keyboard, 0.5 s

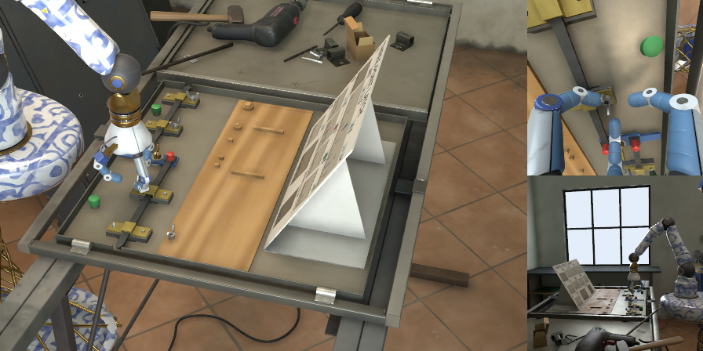R -252 1094 1411, 1 100 -1, -55 1 83, 40, tips 0 -29 133, 24 14 132, -24 14 132. Base. Camera 2024, 1 61 80, 100 -1 0

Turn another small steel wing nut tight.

> d25 s12 x1 index 0 -1 0
